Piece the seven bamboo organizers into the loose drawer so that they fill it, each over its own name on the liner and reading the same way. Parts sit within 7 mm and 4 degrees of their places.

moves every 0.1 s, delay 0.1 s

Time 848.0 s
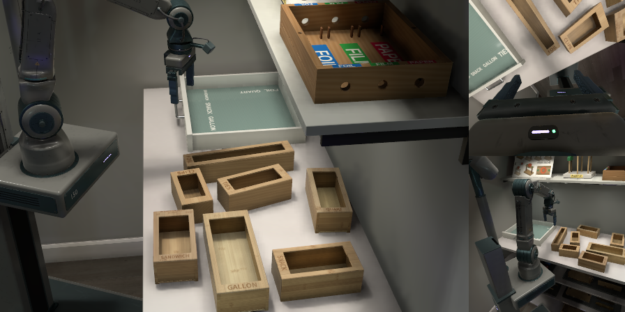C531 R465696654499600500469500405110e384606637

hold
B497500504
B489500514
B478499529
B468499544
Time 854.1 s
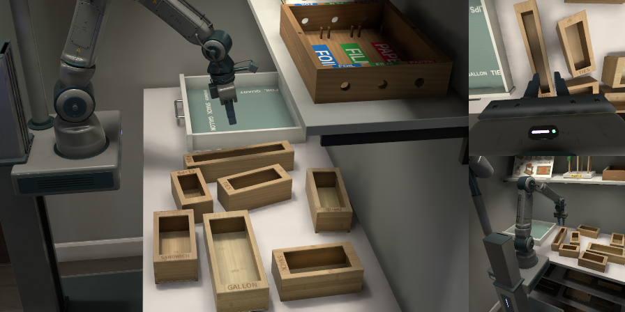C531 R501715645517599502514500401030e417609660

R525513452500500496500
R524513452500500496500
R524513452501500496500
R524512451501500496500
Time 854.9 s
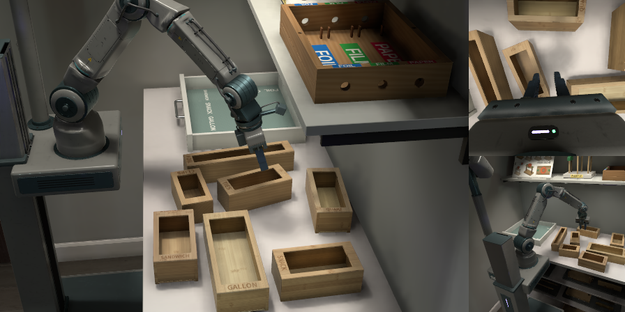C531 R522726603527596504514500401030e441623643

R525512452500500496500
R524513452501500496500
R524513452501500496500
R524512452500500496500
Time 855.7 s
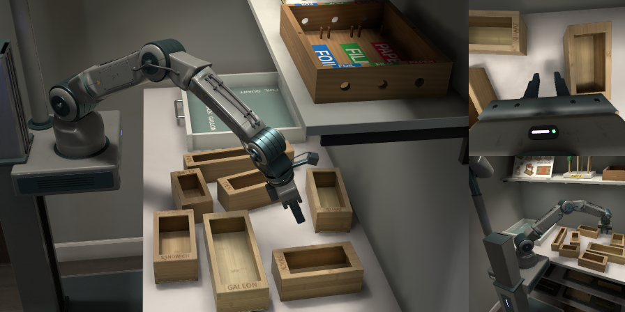C531 R543737561538592506515500401030e458652614

R519509465501500497500
R512505477500500497500
R506502488
R503499496
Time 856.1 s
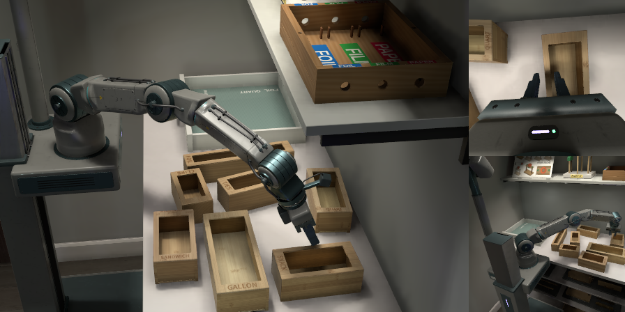C531 R550741548541591507515501401030e460673602

R501502499
hold
hold
hold
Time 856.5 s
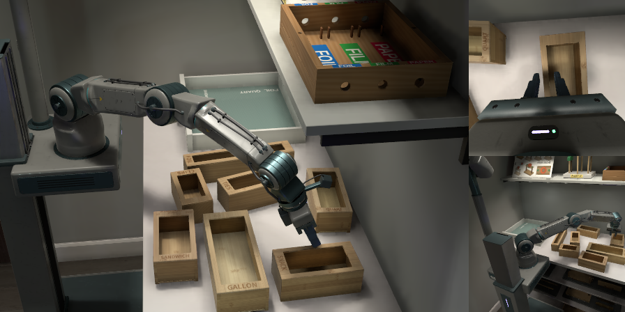C531 R550741547542591507515500401030e461675601

hold
R500507502501500500500
R500513503
R500519502
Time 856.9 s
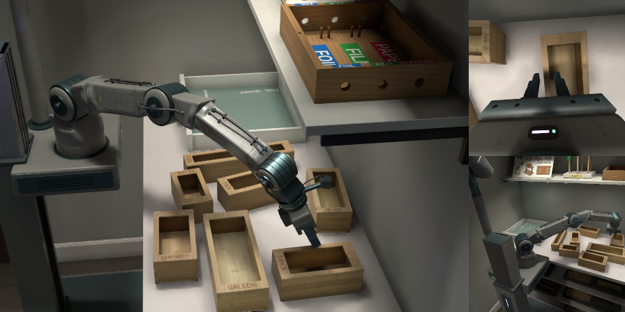C531 R550743548542591507515501401030e461676601

R500519502500499500500
R500516501
R500511500
R500506500
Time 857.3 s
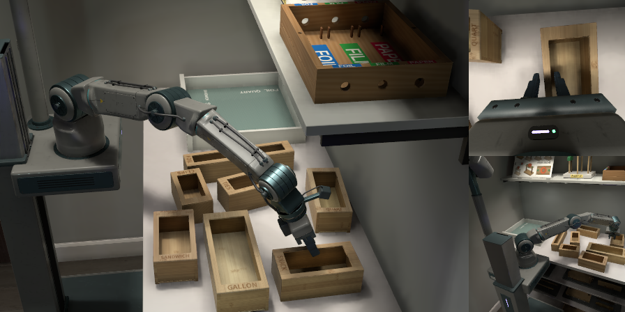C531 R550750548541591508516501401030e461678601

hold
hold
R500499500500500500470
hold
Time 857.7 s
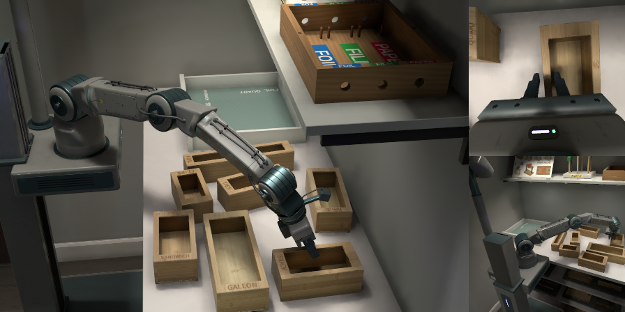C531 R550751548541591508516501401030e461679600

hold
hold
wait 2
R499489501
R498477504
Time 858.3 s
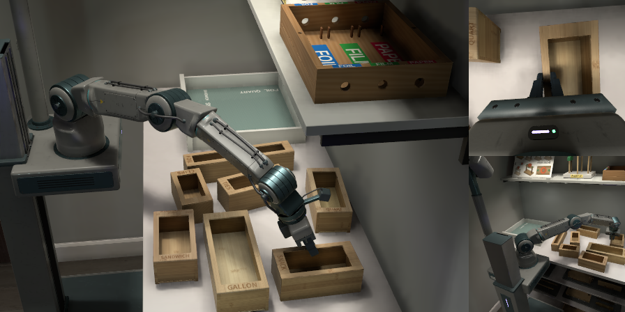C531 R550751548541591508516501401014e461679600

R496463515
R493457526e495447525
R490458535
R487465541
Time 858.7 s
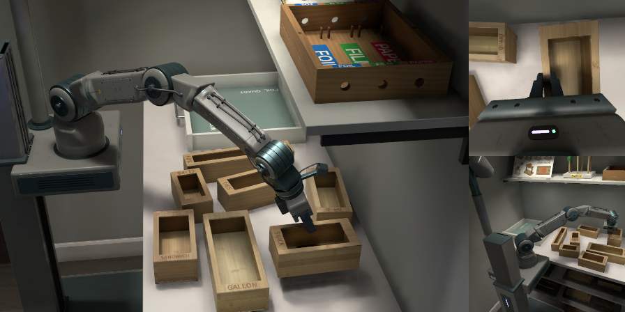C531 R548735556542591508516501401014e460664606

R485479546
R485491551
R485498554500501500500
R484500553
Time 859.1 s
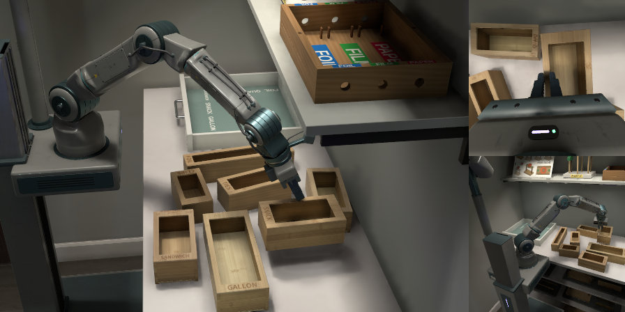C531 R542728577542590507516501401000e454642620

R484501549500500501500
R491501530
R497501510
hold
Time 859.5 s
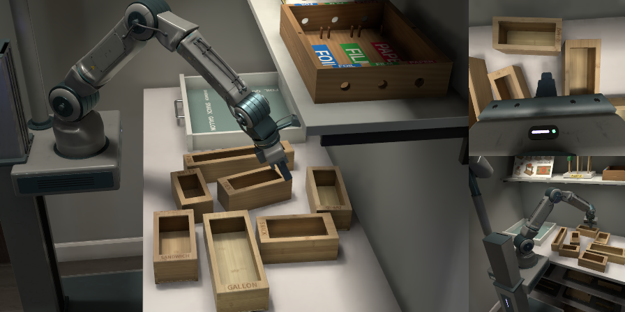C531 R537727593542591507515500401000e448631631

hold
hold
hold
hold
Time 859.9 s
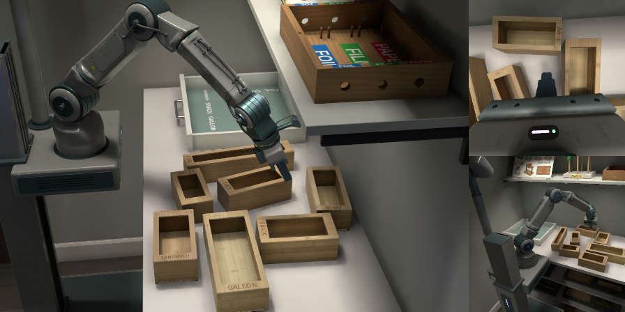C531 R537728593541591507515501401000e448631631

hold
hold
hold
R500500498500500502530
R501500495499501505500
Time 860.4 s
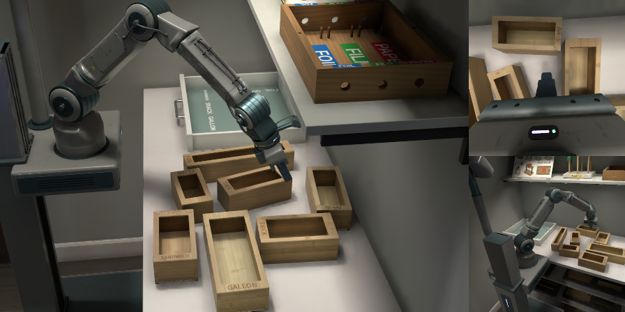C531 R537728593541591507515501401000e448631631

R504502488498502510500
R505504483498502514500
R505514479498503517500
R505524479498503518500
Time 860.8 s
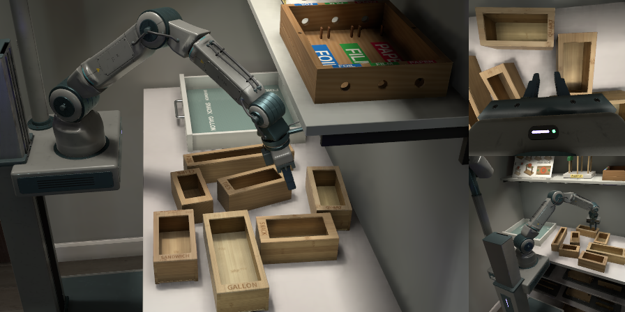C531 R538729587526597504513501401030e455637632

R505529481498503517500
R504528484498502514500
R502519489499501509500
R501510495500501504500
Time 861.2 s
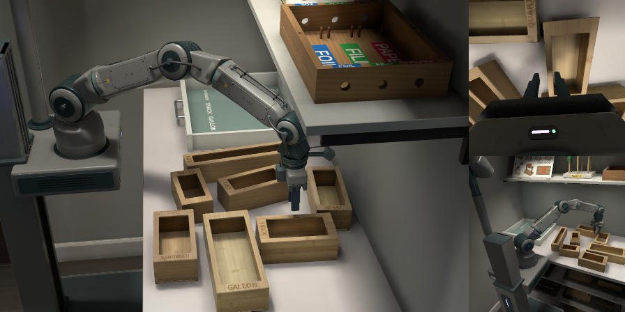C531 R540741579502600501509501400030e467658627

R500505498
R500503499
R500502500
hold
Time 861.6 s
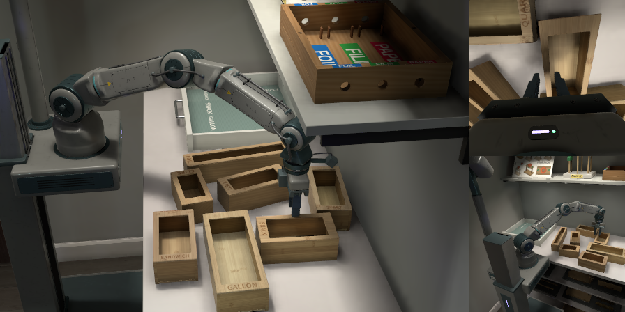C531 R540743578500600501508501400030e469663625

hold
hold
R500506500499500501500
R500512500
R500516500500500501500
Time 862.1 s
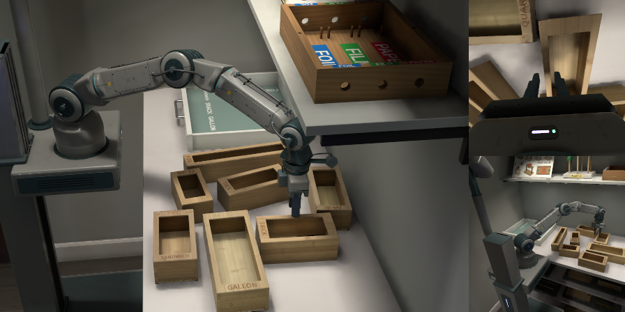C531 R540744578500600500508500400030e469663626

R499516500
R499514500
R500510500
R500505500
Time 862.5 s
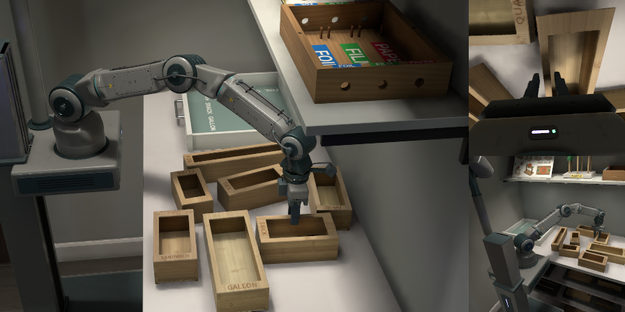C531 R540751578499600500508500400030e471666625

R500501500
hold
R501499500500500500470
R500500500
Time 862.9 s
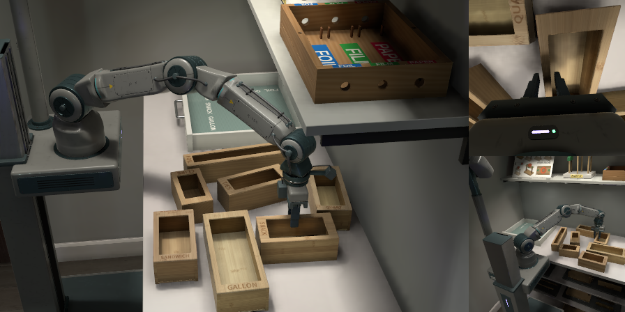C531 R540752578499600500508500400030e471667625

hold
hold
hold
hold
R500490500
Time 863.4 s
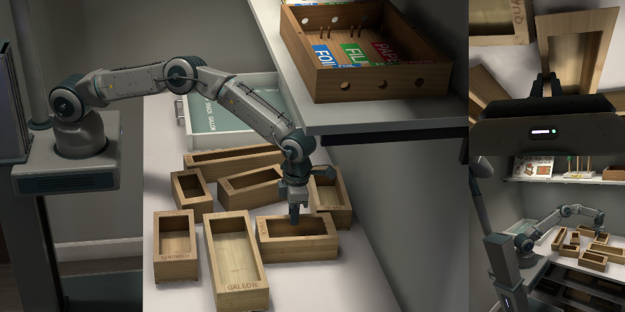C531 R540752578499600501508501400014e471667625

R500477500
R500460500
R499452501
R500456502
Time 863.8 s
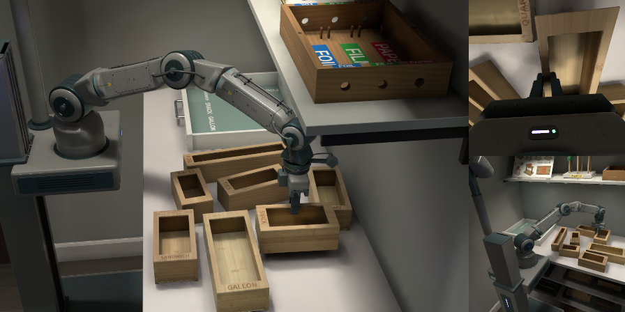C531 R540740579499600501508501400014e469663625

R498468507
R494484520
R490494535
R486498546499499500500e490467537
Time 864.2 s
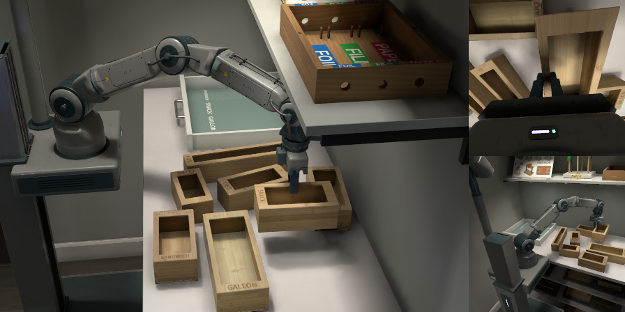C531 R538729585499600501508501400014e466655629

R485499551e488468539
R484499553e486470536
R484499552e484474533
R484500552e484477531
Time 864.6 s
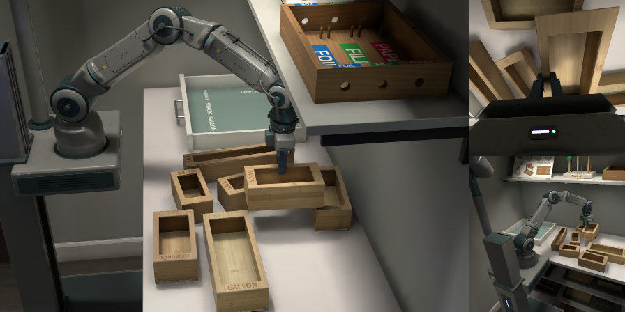C531 R532729607499600500509500400014e461641645

R484500553e483479529
R484499553e482481527
R484499553500499500500e482484526
R484499553e483486525
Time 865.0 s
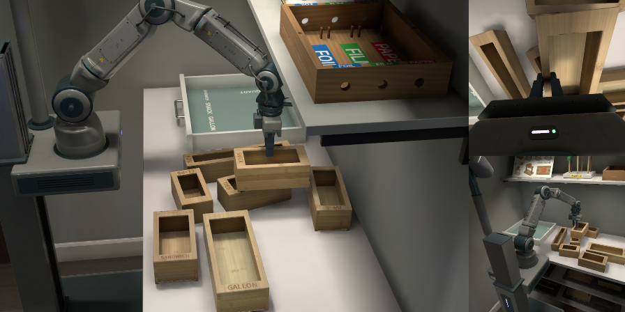C531 R525729630499600500509500400014e453631657

R484499552e483487524
R484499552e483489523
R484499552e484491522
R484500553e484492521
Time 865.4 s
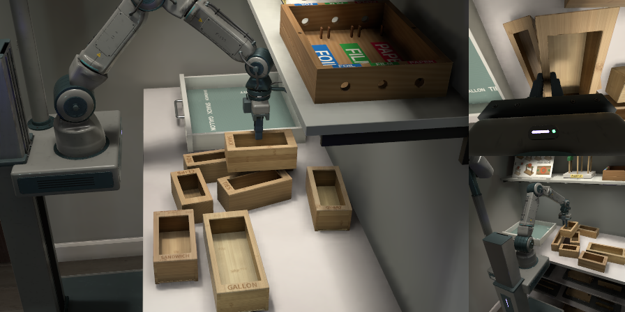C531 R518729652499600500509500400014e445625668

R485500553500499500500e485493521
R485499553
R484499552
R484499552
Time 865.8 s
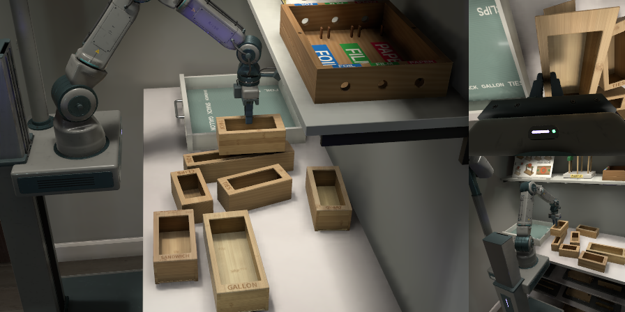C531 R511729676499600500510500401014e439622677

R484499552
R484500553
R484500553500499500500
R484500553
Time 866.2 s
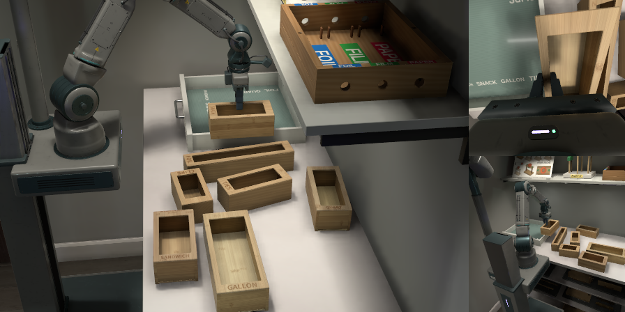C531 R504729698499600499510499401014e433621685

R484499552
R484499552
R484499552e491507523
R484500553501499500500e491508524
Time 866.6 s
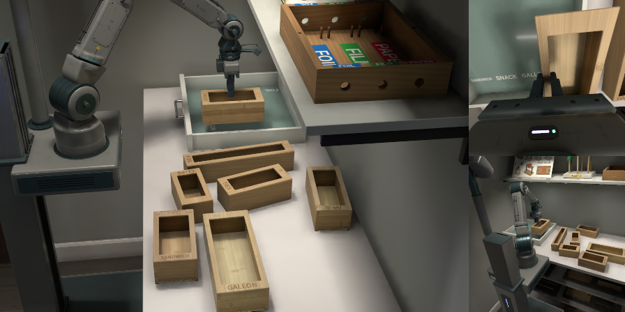C531 R498729721499600499511499401014e429623694

R484500553
R484499552
R484499552
R484500552
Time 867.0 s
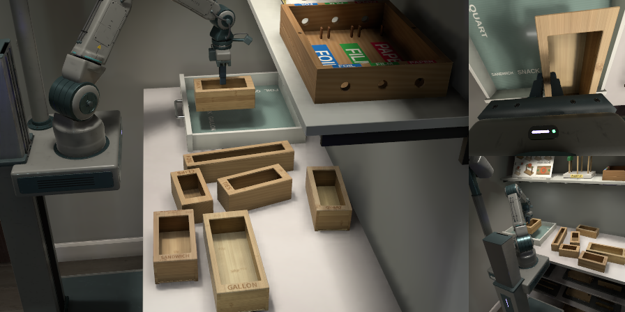C531 R491729744499600500512500401014e425626704

R485500551500499500500
R486502546
R488504538
R492506525
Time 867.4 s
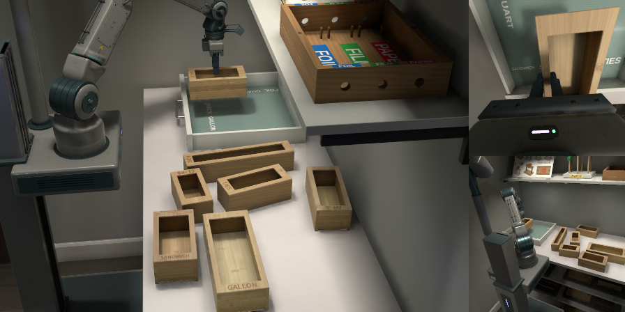C531 R484730765499600500512500401014e424633713

R496506512
R499506504
R500504500
R500502499
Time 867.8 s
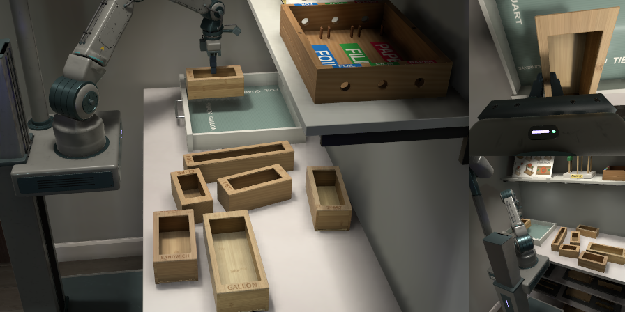C531 R483733771499600500512500401014e423636717

R500500499
hold
R500500500499500500500
hold
hold
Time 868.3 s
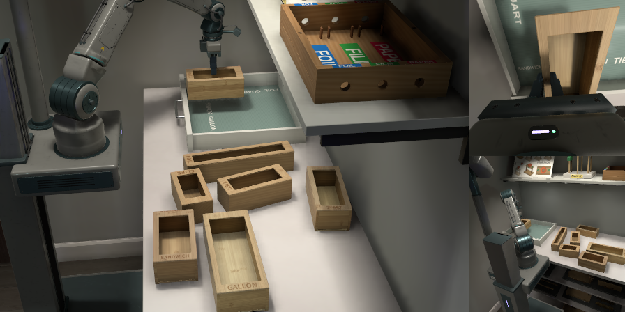C531 R483733770499600500512500401014e424637718

R501500499
R502501499
R501503500
R500505500
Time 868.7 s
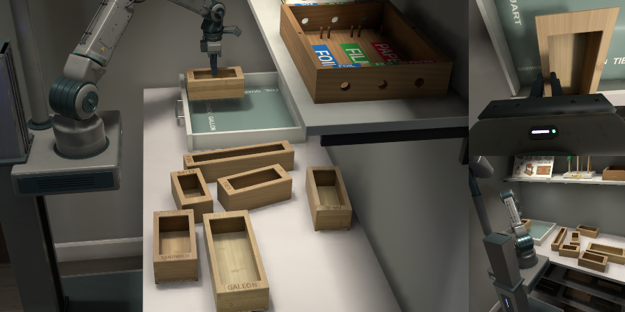C531 R483734770499600499512499401014e424637718

R500506499
R500508499
R500512500
R499516500
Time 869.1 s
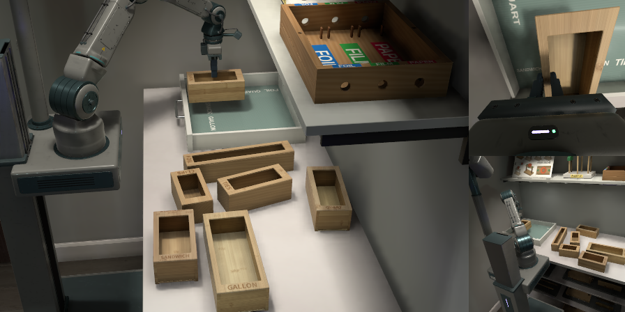C531 R483737770499600499512499401014e425638719

R499519499
R498519499
R498518499
R498515500
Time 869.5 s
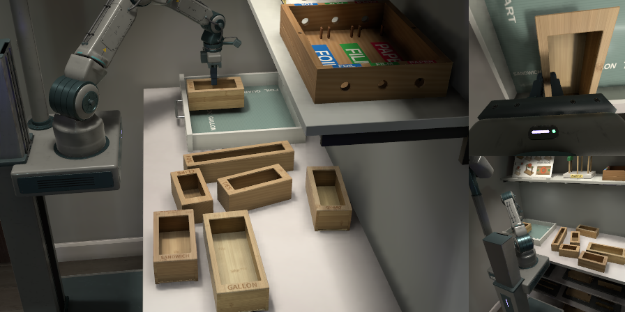C531 R483744770499600499513499401014e426641721

R499510499
R499504499
hold
R499500500
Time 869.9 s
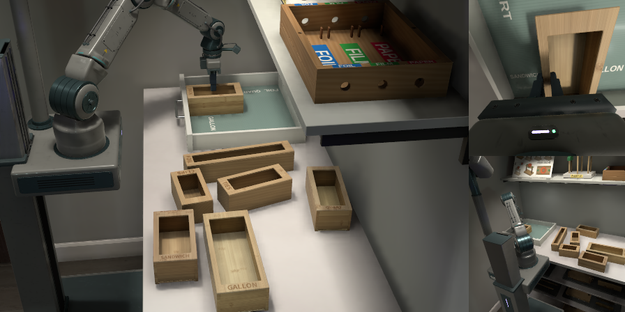C531 R482750770499600499512499401014e427643722

hold
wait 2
R499500501500500500514
hold
hold
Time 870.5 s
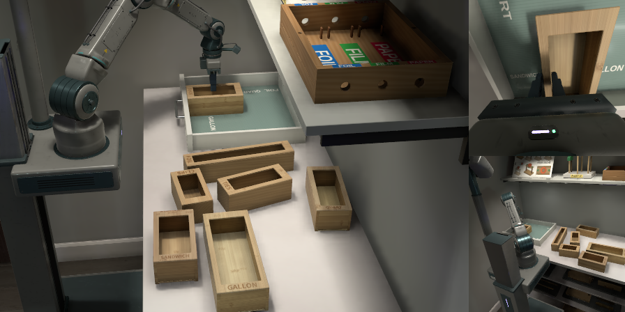C531 R482750770499600499512499401018e427643722

hold
R500498500
R500489500
R500480499501500500512
